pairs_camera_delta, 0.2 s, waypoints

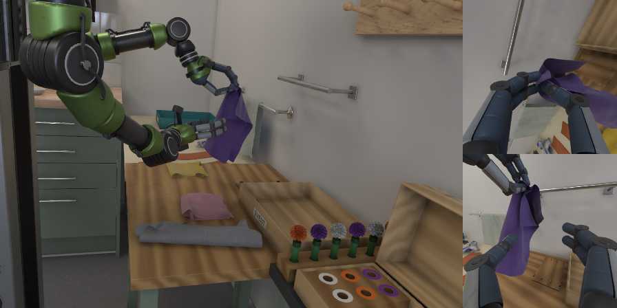R -54 -92 1095, 76 -31 57, 63 17 -75, 71, tips 0 -45 145, 12 43 147, -12 44 147. L 4 -216 1165, 87 39 30, -37 92 -10, 0, tips 0 5 143, 12 -7 145, -12 -7 145. Camera 455, 10 -95 -28

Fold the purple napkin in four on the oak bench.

R: position x=+6 y=-10 z=+19 rotation rx=+0.8 ry=-0.3 rz=-0.5 grip=+2 thumb thumb_x=+0 thumb_y=-1 thumb_z=+0 index index_x=+0 index_y=+1 index_z=+0 middle middle_x=+0 middle_y=+1 middle_z=+0 | L: position x=+0 y=+0 z=+0 rotation rx=+0.0 ry=+0.1 rz=+0.0 grip=+1 thumb thumb_x=+0 thumb_y=-10 thumb_z=-5 index index_x=+0 index_y=+9 index_z=-4 middle middle_x=+0 middle_y=+9 middle_z=-4
